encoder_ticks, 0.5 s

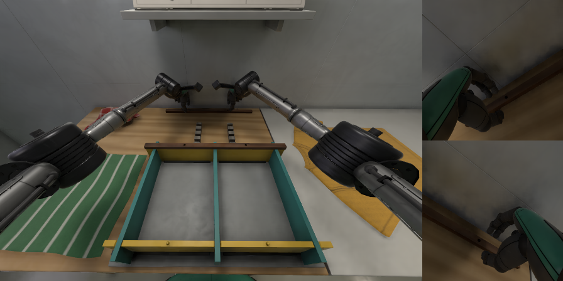R joints 87 12 -65 45 38 -51 39, 801 -96 832, 20 5 -98, 98 -1 20, 32, tips 15 24 124, 24 71 125, 6 71 125, -10 40 66, -22 39 59. L joints 87 15 -66 45 42 -49 35, 802 126 825, 19 -3 -98, -98 1 -19, 32, tips 15 -24 124, 23 -71 126, 6 -71 125, -10 -40 66, -21 -39 59. Torso joints 158. Base. Head 0 31. Camera 191 1 1200, 71 0 -71, 0 -100 0
3043,2182,1308,2558,2484,1471,2486,32,15,24,124,24,71,125,6,71,125,-10,40,66,-22,39,59,3041,2219,1294,2564,2521,1489,2442,32,15,-24,124,23,-71,126,6,-71,125,-10,-40,66,-21,-39,59,158,0,0,2048,2049,2406

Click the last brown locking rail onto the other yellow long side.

3042,2178,1308,2547,2485,1478,2483,32,15,23,124,24,71,125,6,71,125,-10,40,66,-21,39,59,3039,2215,1294,2555,2521,1495,2440,32,15,-24,124,23,-71,126,6,-71,125,-10,-40,66,-21,-39,60,158,0,0,2048,2048,2405
